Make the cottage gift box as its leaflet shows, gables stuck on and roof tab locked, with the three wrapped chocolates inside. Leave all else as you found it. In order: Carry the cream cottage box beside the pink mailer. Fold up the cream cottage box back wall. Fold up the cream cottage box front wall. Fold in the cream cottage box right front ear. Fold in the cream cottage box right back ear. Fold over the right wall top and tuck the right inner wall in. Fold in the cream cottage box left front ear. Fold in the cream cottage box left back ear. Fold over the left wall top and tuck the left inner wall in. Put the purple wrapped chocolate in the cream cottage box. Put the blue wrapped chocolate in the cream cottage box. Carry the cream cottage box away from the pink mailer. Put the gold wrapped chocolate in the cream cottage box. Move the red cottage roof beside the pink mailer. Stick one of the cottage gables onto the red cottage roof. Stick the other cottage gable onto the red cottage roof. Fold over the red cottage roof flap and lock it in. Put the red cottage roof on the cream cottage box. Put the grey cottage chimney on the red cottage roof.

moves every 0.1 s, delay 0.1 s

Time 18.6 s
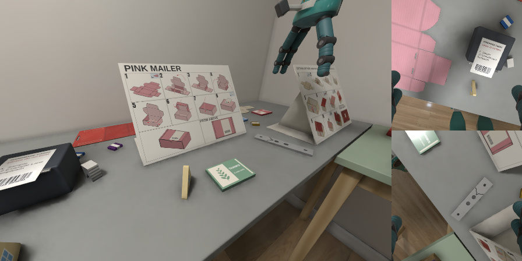C526 R566502344500600500501500600126t500425646i512574647m488574647e622445295 L398491290500600500572500570126t500575645i512426647m488426647e398450217 E455525

B494467525
B493465526
B493464527
B493463527
B493462528
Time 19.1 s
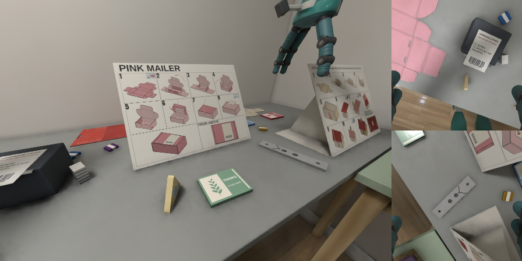C526 R566502344500600500501500600126t500425646i512574647m488574647e622445294 L398491290500600500572500570126t500575645i512426647m488426647e398450217 E455525

B493462528
B493462528
B492462528
B492464527
B493465526
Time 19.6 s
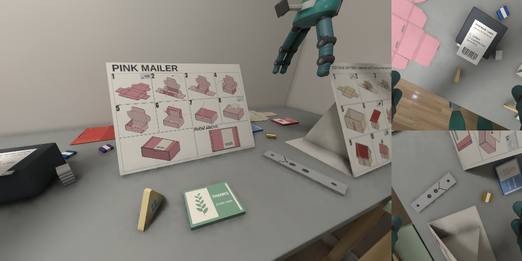C526 R565502344500600500501500600126t500425646i512574647m488574647e622445294 L398491290500600500572500570126t500575645i512426647m488426647e398450217 E455525

B494467525
B494469523
B494472521
R500500499 B495474519
B496477517
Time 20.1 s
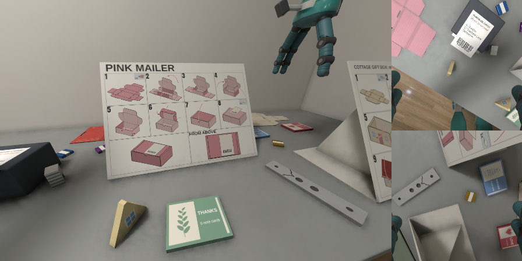C526 R565502344500600500501500600126t500425646i512574647m488574647e622445295 L398491290500600500572500570126t500575645i512426647m488426647e398450217 E455525

B496481515
B497485512
B497488509
B498492506
B499496503
